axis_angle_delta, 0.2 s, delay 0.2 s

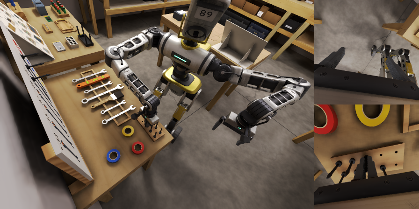R 394 30 37, 1 0 -100, -26 -96 0, 7. L 286 392 212, 0 0 -100, 0 -100 0, 110. Base. Camera 752 215 760, -56 -25 -79, -57 81 16

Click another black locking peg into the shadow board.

right position: 0.8 -0.8 2.9; rotation: -0.24 -0.97 0.00 2.8; gripper: 0.0
left position: 0.0 0.0 0.0
base: 0.0 0.0 0.0
